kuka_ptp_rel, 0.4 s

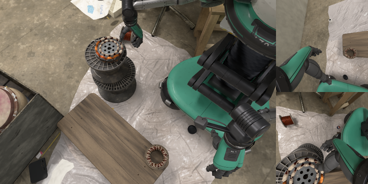R joints -14 1 50 113 31 -89 165, 178 -505 381, 45 -26 -86, -74 42 -52, 58, tips 14 9 124, 22 82 126, 4 83 125, -12 84 122, -28 84 110. L joints 17 7 -31 134 -18 -113 58, 403 93 527, -27 -19 -94, -78 -54 33, 96, tips 15 12 123, 21 -106 124, 4 -106 125, -13 -107 122, -28 -104 102. Torso joints 22. Camera 630 -3 1181, -31 -30 -90, -67 74 -2

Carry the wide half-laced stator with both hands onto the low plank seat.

R: PTP_REL {A1 1.35, A2 2.12, A3 0.35, A4 -0.78, A5 0.15, A6 -2.10, A7 0.67}
R: GRIP(59.7)
R: SET_index({index_x -0.9, index_y -1.0, index_z 0.0})
